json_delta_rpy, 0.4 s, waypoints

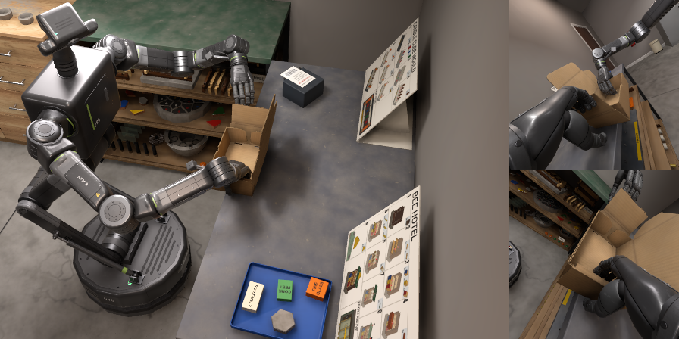R 548 -92 17, 1 2 -100, 8 100 3, 40, tips 15 19 124, 21 74 125, 4 75 125, -12 75 122, -27 77 109. L 500 196 111, 18 -49 -85, -28 80 -53, 57, tips 15 -11 124, 21 -83 126, 4 -83 125, -12 -84 122, -28 -86 109. Base. Camera 872 -1066 1250, -16 64 -75, 97 23 -2

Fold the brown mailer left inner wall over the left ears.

{"right": {"position": {"x": -1.3, "y": -3.7, "z": -13.1}, "rotation": {"roll": -1.6, "pitch": 0.4, "yaw": 0.0}, "thumb": {"thumb_x": 0.1, "thumb_y": -0.2, "thumb_z": 0.0}, "index": {"index_x": 0.4, "index_y": 0.5, "index_z": 0.6}, "middle": {"middle_x": -0.3, "middle_y": 0.1, "middle_z": 0.8}, "ring": {"ring_x": 0.0, "ring_y": 0.4, "ring_z": -0.1}, "little": {"little_x": -0.1, "little_y": 0.3, "little_z": 0.0}}, "left": {"position": {"x": 4.1, "y": -65.4, "z": 6.3}, "rotation": {"roll": 4.2, "pitch": 1.7, "yaw": -1.5}, "grip": 0.63, "thumb": {"thumb_x": 0.0, "thumb_y": 1.1, "thumb_z": 0.0}, "index": {"index_x": 0.0, "index_y": -1.9, "index_z": 0.0}, "middle": {"middle_x": 0.0, "middle_y": -1.3, "middle_z": 0.0}, "ring": {"ring_x": 0.0, "ring_y": 0.5, "ring_z": 0.0}, "little": {"little_x": 0.0, "little_y": -2.0, "little_z": 0.0}}, "base": {"forward": 0.5, "left": 0.1, "turn_left": 0.0}}
